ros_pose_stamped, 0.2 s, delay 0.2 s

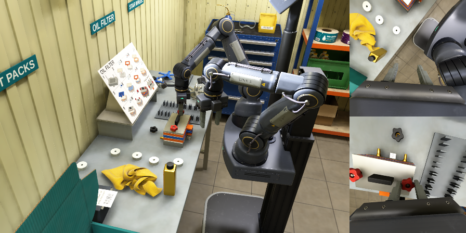R 409 -66 115, 1 0 -100, 19 -98 0, 35. L 251 269 280, 0 0 -100, -87 -49 -1, 52. Base. Camera 244 1238 918, 12 -83 -54, -99 -16 2
right_pose: {position: {x: 0.4093, y: -0.0661, z: 0.1146}, orientation: {x: 0.995, y: 0.095, z: 0.003, w: 0.000}}
right_gripper: {position: 0.0348}
left_pose: {position: {x: 0.2511, y: 0.2692, z: 0.2804}, orientation: {x: -0.864, y: 0.503, z: -0.001, w: 0.003}}
left_gripper: {position: 0.0519}
base: {forward: 0.0000, left: 0.0000, turn_left: 0.000}

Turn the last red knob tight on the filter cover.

right_pose: {position: {x: 0.4091, y: -0.0669, z: 0.1139}, orientation: {x: 0.941, y: -0.339, z: 0.002, w: -0.003}}
right_gripper: {position: 0.0244}
left_pose: {position: {x: 0.2512, y: 0.2691, z: 0.2804}, orientation: {x: -0.864, y: 0.503, z: -0.001, w: 0.003}}
